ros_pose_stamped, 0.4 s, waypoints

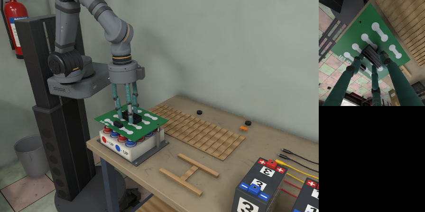R 425 -192 121, 6 -3 -100, 34 94 0, 52. Base. Camera 816 -867 563, -33 82 -46, 93 37 0
pose: {position: {x: 0.4248, y: -0.1918, z: 0.1214}, orientation: {x: 0.170, y: 0.985, z: -0.008, w: 0.034}}
gripper: {position: 0.0518}
base: {forward: 0.0000, left: 0.0000, turn_left: 0.000}

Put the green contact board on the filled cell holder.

pose: {position: {x: 0.4244, y: -0.1907, z: 0.1187}, orientation: {x: 0.170, y: 0.985, z: -0.008, w: 0.035}}
gripper: {position: 0.0397}
base: {forward: 0.0004, left: -0.0003, turn_left: 0.001}
